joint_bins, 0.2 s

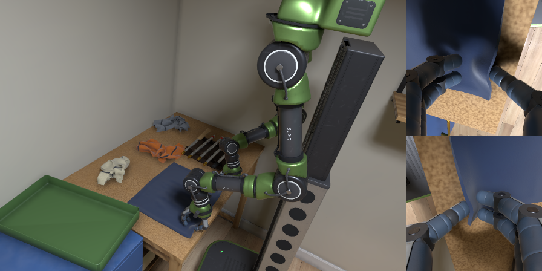R joints -45 -22 95 21 -90 50, 214 -71 28, 23 -3 -97, 96 -14 24, 6, tips 0 -12 144, 12 11 146, -12 11 146. L joints 0 -25 97 -3 -98 -8, 257 222 28, 24 -3 -97, -96 13 -24, 31, tips 0 26 145, 12 -22 145, -12 -22 146. Torso joints 816. Base. Camera 36 956 939, 25 -81 -52, -92 -37 13

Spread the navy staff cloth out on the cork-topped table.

129 129 127 130 125 128 67 128 125 128 128 131 128 128 131 128 128 129 127 128 125 128 65 128 124 129 128 131 129 128 129 128 128 128 128 128
